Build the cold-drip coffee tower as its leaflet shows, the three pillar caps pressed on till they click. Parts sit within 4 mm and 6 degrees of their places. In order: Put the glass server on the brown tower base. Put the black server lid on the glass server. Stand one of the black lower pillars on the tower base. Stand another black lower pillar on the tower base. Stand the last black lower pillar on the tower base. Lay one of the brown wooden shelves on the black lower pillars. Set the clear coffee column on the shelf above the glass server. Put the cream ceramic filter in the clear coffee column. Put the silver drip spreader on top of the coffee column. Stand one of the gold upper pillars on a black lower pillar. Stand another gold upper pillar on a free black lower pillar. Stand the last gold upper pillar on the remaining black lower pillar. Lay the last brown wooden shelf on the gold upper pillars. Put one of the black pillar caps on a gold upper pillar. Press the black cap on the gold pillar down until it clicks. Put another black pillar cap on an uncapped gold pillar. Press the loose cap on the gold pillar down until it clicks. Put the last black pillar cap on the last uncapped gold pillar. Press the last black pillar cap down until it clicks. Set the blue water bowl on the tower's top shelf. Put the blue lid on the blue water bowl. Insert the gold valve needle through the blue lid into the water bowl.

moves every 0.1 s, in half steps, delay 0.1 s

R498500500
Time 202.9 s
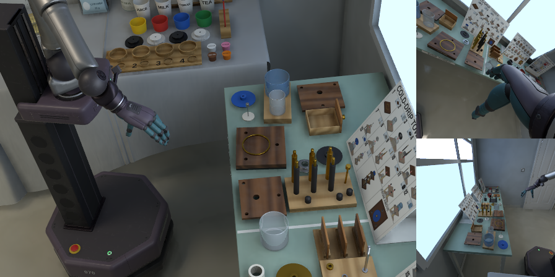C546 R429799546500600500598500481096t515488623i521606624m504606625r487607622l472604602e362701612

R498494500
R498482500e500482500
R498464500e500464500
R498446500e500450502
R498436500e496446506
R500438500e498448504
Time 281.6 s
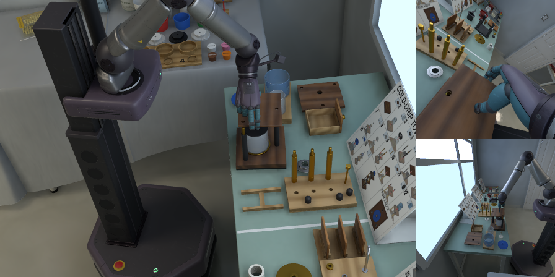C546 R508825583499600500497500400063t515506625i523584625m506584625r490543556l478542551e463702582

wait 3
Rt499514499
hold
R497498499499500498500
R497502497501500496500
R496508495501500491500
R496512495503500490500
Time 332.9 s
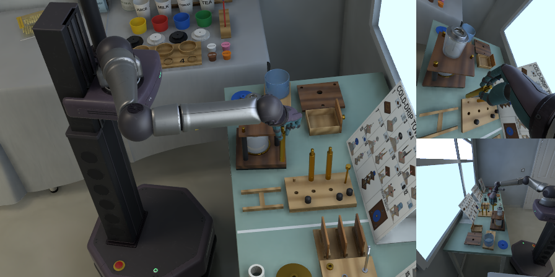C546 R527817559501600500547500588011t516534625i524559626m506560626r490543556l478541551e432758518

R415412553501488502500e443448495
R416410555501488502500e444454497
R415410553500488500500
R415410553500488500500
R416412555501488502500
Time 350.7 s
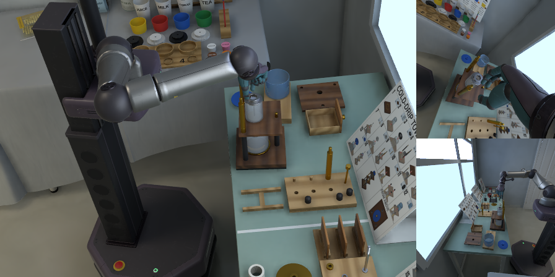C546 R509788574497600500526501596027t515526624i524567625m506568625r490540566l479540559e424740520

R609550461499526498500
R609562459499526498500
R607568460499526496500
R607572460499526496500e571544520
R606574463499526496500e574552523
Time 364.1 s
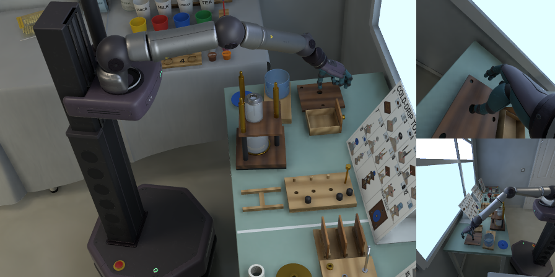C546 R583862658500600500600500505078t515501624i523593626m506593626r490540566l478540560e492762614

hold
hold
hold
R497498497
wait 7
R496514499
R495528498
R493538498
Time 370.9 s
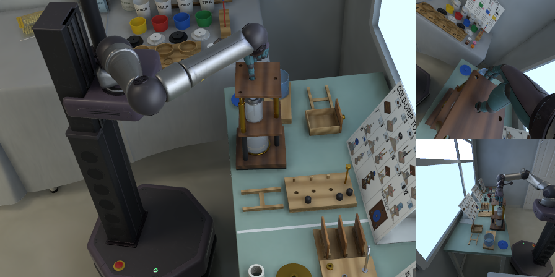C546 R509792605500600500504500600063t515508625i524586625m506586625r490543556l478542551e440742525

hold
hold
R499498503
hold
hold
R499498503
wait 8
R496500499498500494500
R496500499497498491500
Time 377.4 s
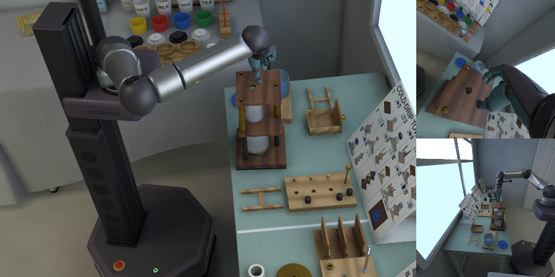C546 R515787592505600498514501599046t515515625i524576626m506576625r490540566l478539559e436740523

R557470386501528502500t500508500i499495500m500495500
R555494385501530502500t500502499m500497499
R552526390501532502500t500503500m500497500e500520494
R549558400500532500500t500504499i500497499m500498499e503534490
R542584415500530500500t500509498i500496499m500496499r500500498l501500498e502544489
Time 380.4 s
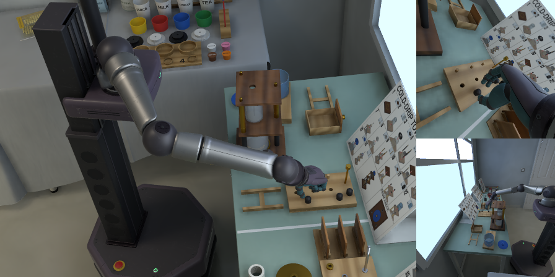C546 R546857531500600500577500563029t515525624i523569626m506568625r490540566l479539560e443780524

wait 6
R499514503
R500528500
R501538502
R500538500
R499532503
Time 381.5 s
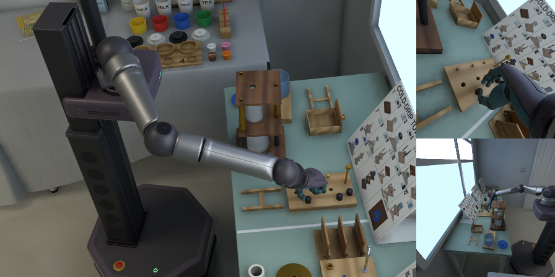C546 R546861531500600500577500563029t515525624i523569626m506568625r490540566l479539560e444783525

R496528501
hold
R498508501
hold
Rt500505500i500494500m500495500
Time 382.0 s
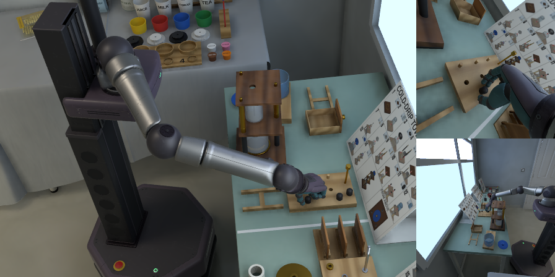C546 R546866531500600500577500563029t515525624i523569626m506568625r490540566l479539560e445785526

hold
Ri500493500m500495500
Rt500504500i500493500m500495500
Rt500504500i500493500m500495500
Ri500493499m500495500
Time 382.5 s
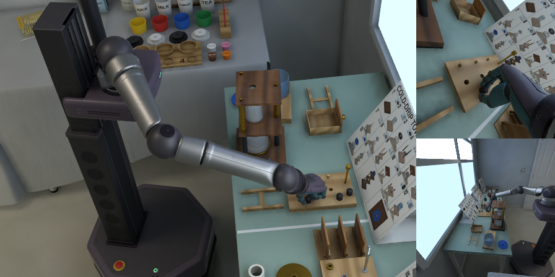C546 R546866531500600500577500563016t515531624i524560626m506562626r490540566l479539560e445785526

Rt500501500i500497499m500499500
Rt500506498i499496498m500498498r500500499l500500499
Rt501511497i499495498m500497498r500500497l500500497
hold
Rm500496499r500500497
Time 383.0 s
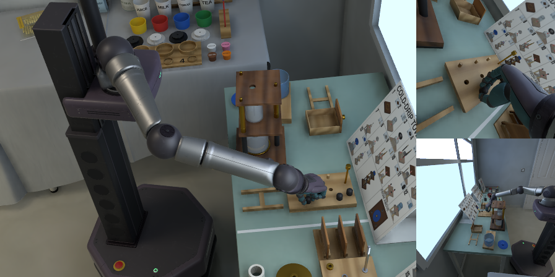C546 R546866531500600500577500563013t515531624i524558626m506560625r490540564l479539558e445785526

Rr500500497l501501498
Rm500495498l501501498
Rr500500497l501501498
Rr500500497l500500498
hold
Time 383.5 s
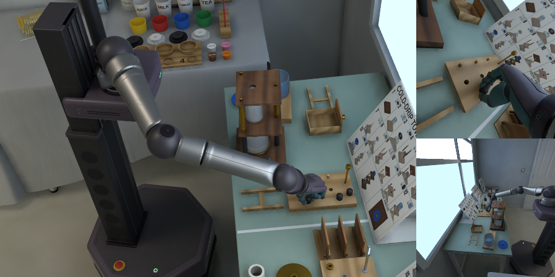C546 R546866531500600500577500563013t515531624i524558626m507560625r490540560l479540554e445785526

Rt502509497r500501497l500500498
R499488503
R498472501
R498450505r500501499l500501499
R495432515e484462484
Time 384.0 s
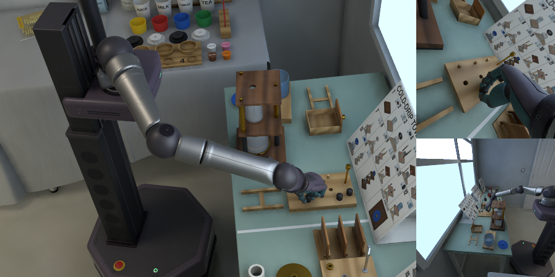C546 R546862531500600500577500563012t515531624i524558626m507560625r490541557l479541552e444783525

R490414531
R486400550502498499500r499501499l500501499
R482392562502496499500
R480390569500494500500e478424485
R479390571500494500500e481428490
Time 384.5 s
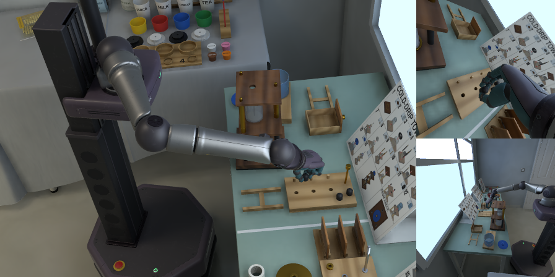C546 R543842541500600500576500565012t515532624i524558626m507560625r490542556l478542551e439769520

R479390573500494500500e485428495
R479388573e487426498
R479388573501494502500
R479388573
R479388571501494502500
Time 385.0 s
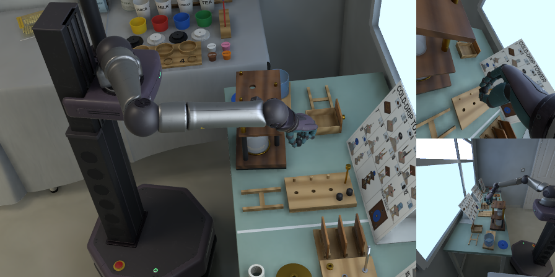C546 R539818556500600500574500568012t515532624i524558626m507560625r490542556l478542551e436752520

R479390571500494500500
R479388571e492436513
R477392572502496499500
R475394573502496499500
R462410577500494500500
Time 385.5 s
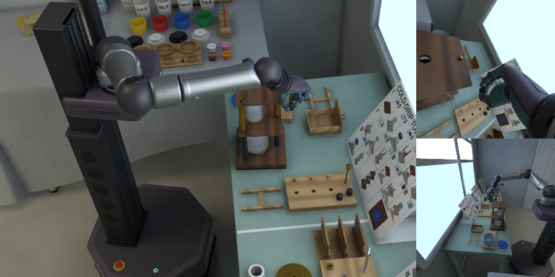C546 R536797570500600500572500570012t515532624i524558626m507560625r490542556l478542551e434740523

R445432583500494500500
R428458589501494502500
R416478591501494502500e462460507
R407490592e460462508
R404496594500496500500
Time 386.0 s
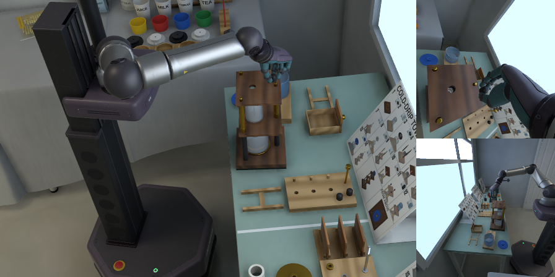C546 R520785590500600500568500573012t515532624i524558626m507560625r490542556l478542551e426726526

R407496590500494500500
R411496585
R424500574503496501500
R440506557
R458516538502498499500
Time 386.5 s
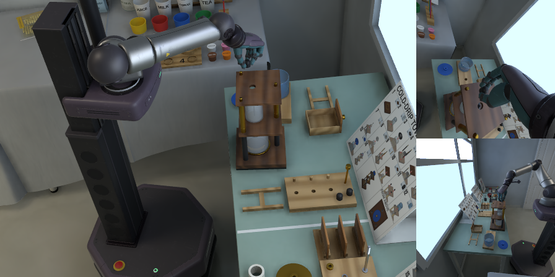C546 R503785607500600500566500575012t515532624i524558626m507560625r490542556l478542551e420717530

R476524521500498500500
R487524511
hold
hold
hold
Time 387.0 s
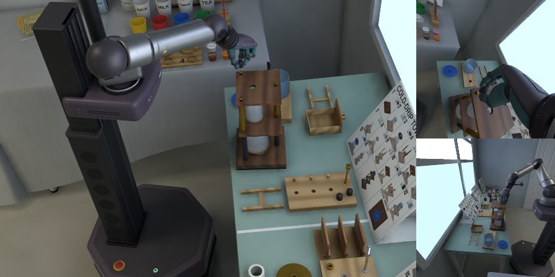C546 R500789610500600500566500576012t515532624i524558626m507560625r490542556l478542551e420715531

hold
Rt503509498r500501500
hold
R497500499
Rt501508498m499497498
Rt500507499i499496499m500497499r500500501l501499501
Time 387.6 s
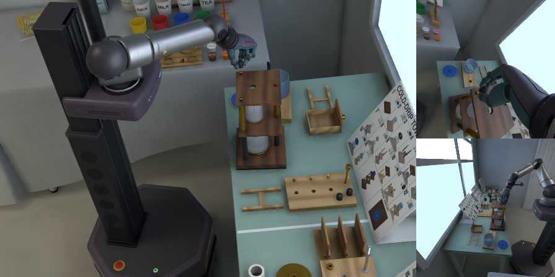C546 R500789610500600500565500576012t517531624i524558626m506559625r490543556l478542551e420715531

Rm500498499
Rt500507498r500499502l501499502
hold
hold
hold
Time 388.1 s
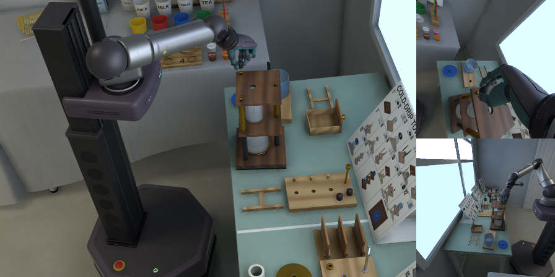C546 R500789610500600500565500576013t516531624i524558626m506560625r490542558l479541553e420715531

hold
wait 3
R498510501e505510496
R498522501e509510495
R498526501
R498524501
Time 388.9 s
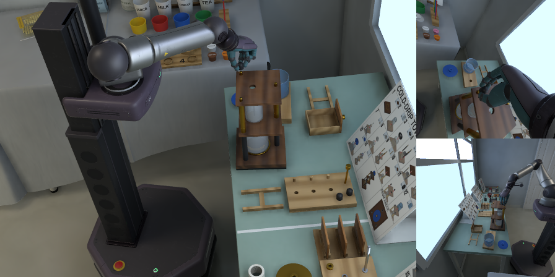C546 R500792610500600500565500576013t516531624i524558626m506560625r490542558l479541553e421717530

R498520501
R498518501
hold
R498506501
hold
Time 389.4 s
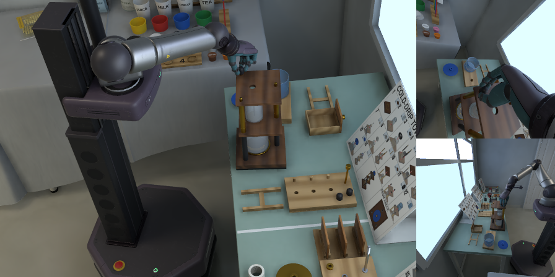C546 R500796610500600500565500576013t516531624i524558626m506560625r490542558l479541553e422717530

hold
hold
R497502499
R497504499t500505499i499496499m500498499
Rt500502500i500499500m500499500
R498502501t500499500i500501500m500501500
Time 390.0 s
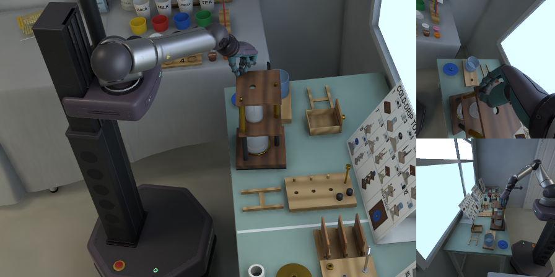C546 R500796610500600500565500576014t516531624i524559626m507560625r490542558l479541553e422717530

Rt500497500i500503500m500503500
Rt500495500i500505500m500505500
Rt500495500i500509499m500506500r500500502l500499502
Rt500499500i500506499r500500504
Rl501498503
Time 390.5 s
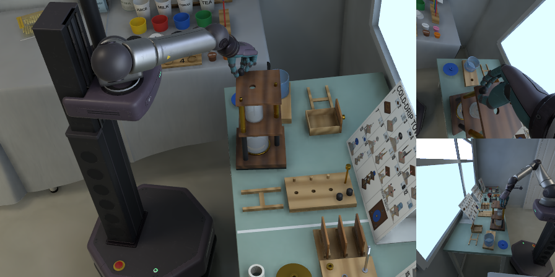C546 R500797610500600500565500576026t516526625i524567625m507566625r490542560l478540554e423717530

Rt499501500r500500503l501498503
Rl501499503
Rr500500502l500500502
Rr500500502
Rl500500502
Rr500499501
Rr500499501
R496492501
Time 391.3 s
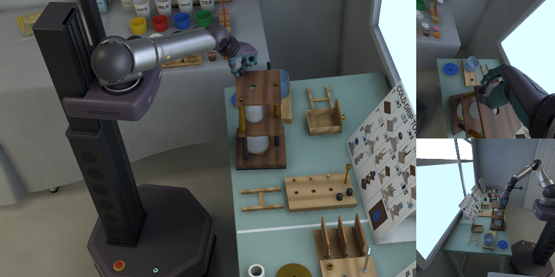C546 R500797610500600500565500576026t515526625i524567625m507567625r490541565l479539560e423717530

R496478499r500499501
R495466498
R497464497
R497470499
hold
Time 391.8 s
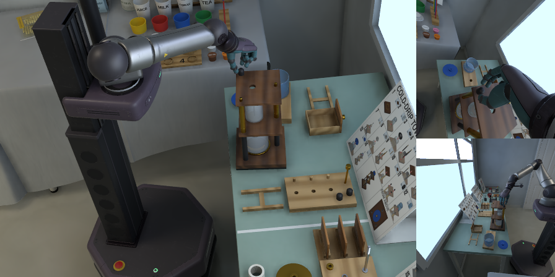C546 R500791609500600500566500576026t515526625i524567625m507567625r490540566l479539560e420716530

hold
hold
Rt500506500i499495500m500495500
hold
Ri500495500m500495500
Rt500505500i500495500m500495500
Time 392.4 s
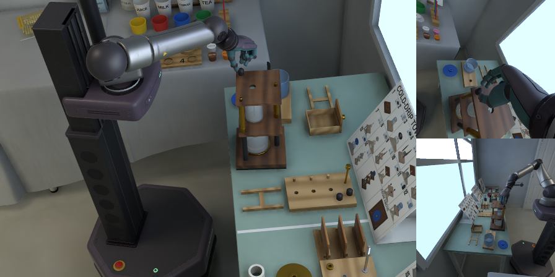C546 R500790609500600500565500576018t515530625i524564625m507564625r490540566l479539560e420716530

Rt500505500i500495500m500495500
Rt500505500i500495500m500495500
Rt500505500i500495500m500495500
Rt500505500i500495500m500495500
Rt500505500i500495500m500494500
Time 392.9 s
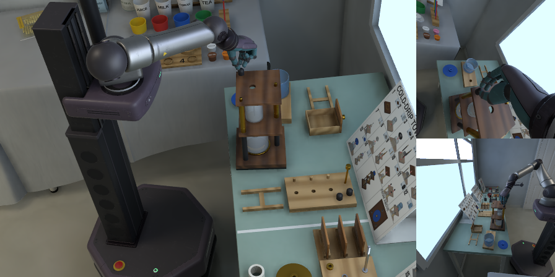C546 R500790609500600500565500576003t515538625i524556626m507556626r490540566l479539560e420716530

Rt500502499i500499499m500498499
R497502499t501508497i499496498m499496498r500500499l500501499
R497510499t501514494i498493497m499493496r500500497l501500498
R498516501t502521491i498490496m499490495l501500497
R496518501t501512496i499494499m500494498r500500497l501501497
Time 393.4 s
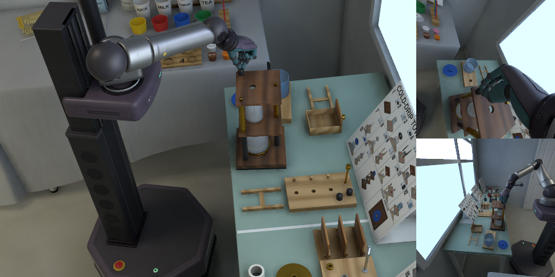C546 R500791609500600500565500576000t515543623i523552624m506551625r490540565l479539559e420716530

R496518501t500502500i500499500m500499500r500500497l501500497
R496522501t500505499i499498500m500499500r500500497l500500498
R498524501r500501498l500500498
Ri499497499l500501499
R497522499l500501500
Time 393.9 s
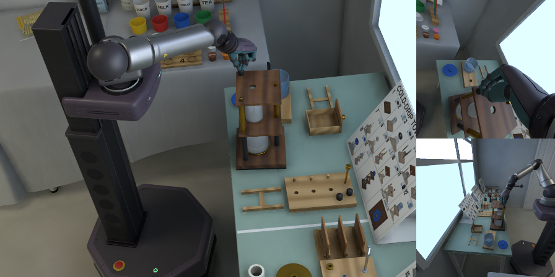C546 R500793610501600500566499576000t515543624i524552625m506549623r490540560l479539554e421716530

Rr500501501l500500501
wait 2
R499500496
R503478490499502503500t500506498l500500501
R521458476500510500500t500500499i499502499m500505501r500499502e484500497
R538444457500516500500t500489501i501510501m500512501r499500502l500500502e483496500
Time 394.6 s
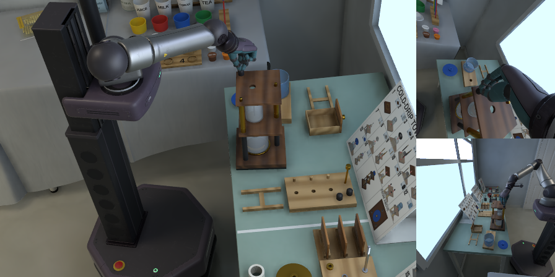C546 R500791609500600500566500575000t516543624i524552625m506551625r490541561l478540556e419716530

R558446435500526500500t499482500i500518501m500516500r499500503e488494502
R571454420500530500500i500514501m500515501r500500502l500500502
R581460412500534500500t500490500i499508499m500508500r500500502
R584462407500536500500l500500502
R586466406500536500500r500499501
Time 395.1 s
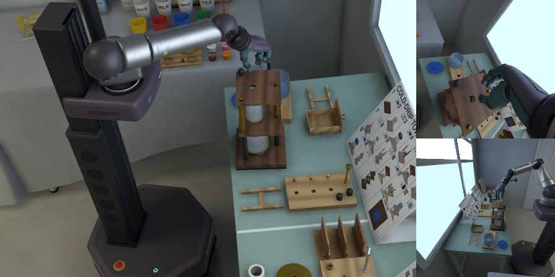C546 R513782595500600500578500562027t515526624i524568626m506568625r490541565l478540558e418715531

R585476404499538498500r500499501l501500501
R586494406499540498500e534494513
R586514406499542498500e543498512
R579542412500542500500l500499500e549502512
R573566419497542499500e554504515
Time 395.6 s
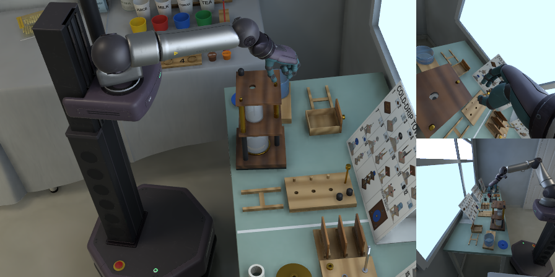C546 R533779573500600501594500535029t515525624i523569625m506569625r490540566l479540560e426714534

R564586430497542499500e557508516
R556598438497540499500
R550608444499538498500
R547612447499536498500
R546614450499536498500e574524523
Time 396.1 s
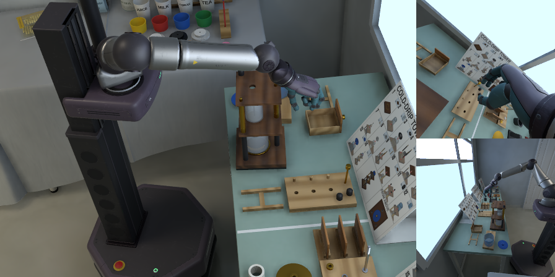C546 R547798558499600501600501506029t515525624i523569625m506569625r490540566l478539560e440717538

R546612450497536499500e579530525
R546612450497536499500
R548612449497536499500
R548614449499536498500
R548614449499536498500
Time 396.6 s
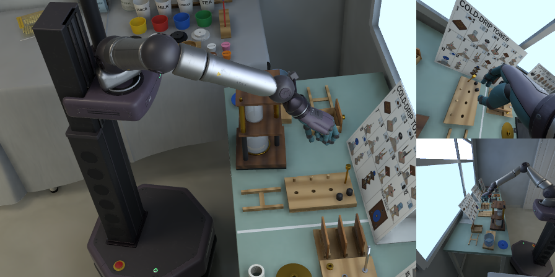C546 R558822546500600500598501479029t515525624i523569625m506569625r490540566l478539560e457725543

R546614450499536498500e578580530
R546612450498534501500e574592529
R541608454498532501500e564596526
R535600460497528499500e556594525
R522582473499520498500e541578519
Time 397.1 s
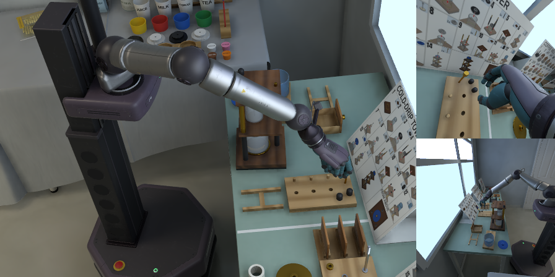C546 R568846535499600500589501455029t515525624i523569625m506569625r490540566l478539560e472743548

R512564485499512498500e526560514
R505538496e517536511
hold
hold
hold
